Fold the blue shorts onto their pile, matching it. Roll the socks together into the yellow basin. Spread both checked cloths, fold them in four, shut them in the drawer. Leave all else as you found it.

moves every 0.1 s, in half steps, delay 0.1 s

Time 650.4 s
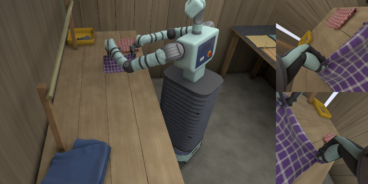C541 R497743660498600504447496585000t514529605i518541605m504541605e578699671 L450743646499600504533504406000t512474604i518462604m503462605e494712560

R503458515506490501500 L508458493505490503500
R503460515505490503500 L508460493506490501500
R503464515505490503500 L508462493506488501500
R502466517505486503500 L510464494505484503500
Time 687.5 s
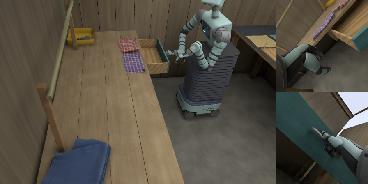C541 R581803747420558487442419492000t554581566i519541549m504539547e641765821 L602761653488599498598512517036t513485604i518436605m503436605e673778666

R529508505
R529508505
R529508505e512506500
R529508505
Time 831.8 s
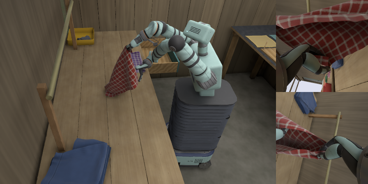C541 R492667543447571547434500425000t510535605i518539604m503541607e546660607 L505713527485570430584546528034t513484604i518437605m503437605e560642518

hold
hold
hold
hold
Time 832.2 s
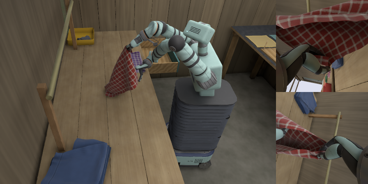C541 R492667543447571547434500425000t510535605i518539604m503541607e546660607 L505713527485570430584546528034t513484604i518437605m503437605e560642518

hold
hold
hold
hold
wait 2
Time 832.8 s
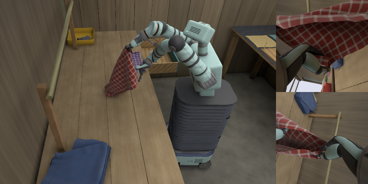C541 R492667543447571547434500425000t510535605i518539604m503541607e546660607 L505713527485570430584546528034t513484604i518437605m503437605e560642518

hold
L503496499t500498500i500501500m500502500
L504492497t500495500i500504500m500505500
L504490497
L505490498t500496500i500504500m500505500
L505490498t500496500i500504500m500505500
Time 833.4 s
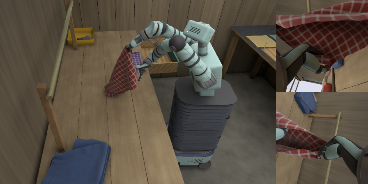C541 R492667543447571547434500425000t510535605i518539604m503541607e546660607 L506712526485570430584546528026t513479604i518441605m503442605e561640517

L503492499i500504500m500505500
L503496499t500496500i500504500m500505500e497502494
Lt500496500i500504500m500505500e495504493
Li500504500m500505500
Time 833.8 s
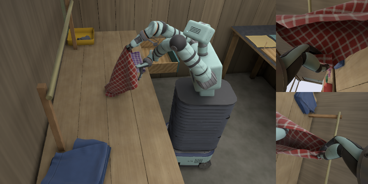C541 R492667543447571547434500425000t510535605i518539604m503541607e546660607 L506710526485570430584547528016t513475604i518446605m503448605e561640516

Lt500496500i500504500m500505500
Lt499496500i500504500m500505500
Lt499496500i500505500m500505500
Lt500496500i500505500m500505500
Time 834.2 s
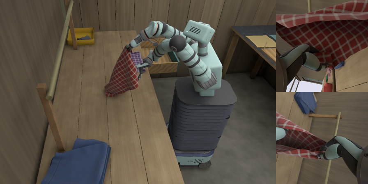C541 R492667543447571547434500425000t510535605i518539604m503541607e546660607 L506710526485570430584547528006t513471604i518450605m503454605e561640515

Lt500495500i500505500m500505500
Lt500495500i500505500m500505500
Lt500495500i500505500m500505500
Lt500494500i500506499
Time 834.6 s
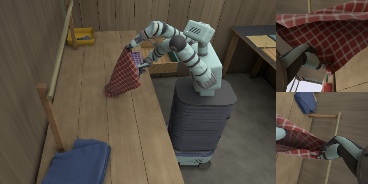C541 R492667543447571547434500425000t510535605i518539604m503541607e546660607 L506710526485570430584546528000t513468605i518455606m503458606e561640516

Lt500492499i500507498
Lt501482493i499512495m501508495
Lt504468484i497520490m502513492
Lt506460474i495527484m502516489
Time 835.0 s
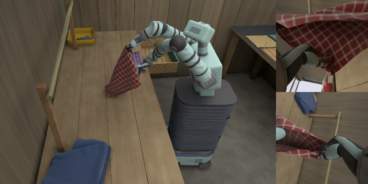C541 R492667543447571547434500425000t510535605i518539604m503541607e546660607 L506710526485570430584546528000t513465606i519458606m503460606e561640516

Lt505462476m502514491
hold
Lm502514491
hold
R504500502 L504498497500502500500
R503500504 L506496489500508500500e495502472
